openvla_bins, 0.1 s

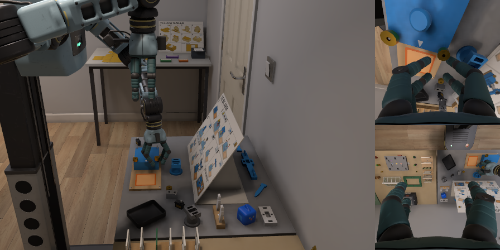R -106 -96 848, -2 90 43, -7 -43 90, 112, tips 19 -66 131, 19 66 131, -19 66 131, -19 -66 131. L -121 139 1339, 4 96 28, 93 -14 33, 27, tips 19 23 132, 19 -20 131, -19 -19 131, -19 19 131. Base. Camera 1572, 2 -90 -43

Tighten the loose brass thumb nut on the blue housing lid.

128 129 127 128 128 128 255 128 128 128 128 128 128 128 128 128 128 128 128 131 125 134 128 127 127 44 128 128 128 128 128 128 128 128 128 128 128 128 128 128 128
